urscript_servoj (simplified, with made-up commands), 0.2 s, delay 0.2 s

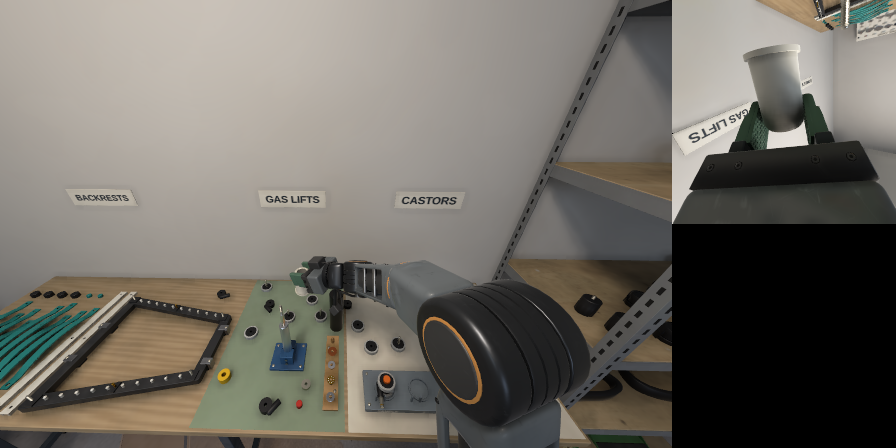R joints -18 12 115 101 40 56, 517 277 329, 45 81 -37, -87 49 -1, 43. Torso joints 512. Base. Camera 30 168 766, 87 2 -49, 2 -100 0
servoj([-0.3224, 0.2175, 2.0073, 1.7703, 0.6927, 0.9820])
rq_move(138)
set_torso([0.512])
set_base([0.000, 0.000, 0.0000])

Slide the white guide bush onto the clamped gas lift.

servoj([-0.4431, 0.1884, 2.0077, 1.7126, 0.7180, 1.0351])
rq_move(165)
set_base([0.000, 0.000, 0.0002])
